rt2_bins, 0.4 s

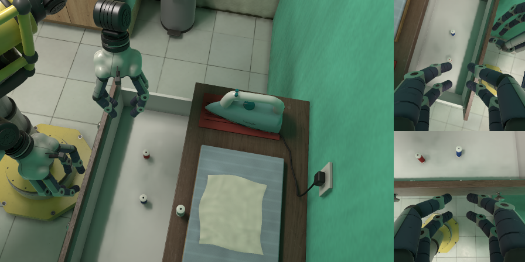R 523 -2 121, 34 24 -91, 57 -82 0, 41, tips 29 -33 234, 29 34 235, -29 34 235, -29 -34 235. L 507 278 269, 27 -23 -94, -65 -76 0, 42, tips 29 34 235, 29 -33 235, -29 -34 235, -29 34 234. Camera 1112 -114 1463, -27 37 -89, 72 69 7

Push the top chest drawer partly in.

0 133 132 128 128 128 128 203 128 128 128 128 128 128 128 128 128 128 128 128 128 128 128 128 128 128 202 128 128 128 128 128 128 128 128 128 128 128 128
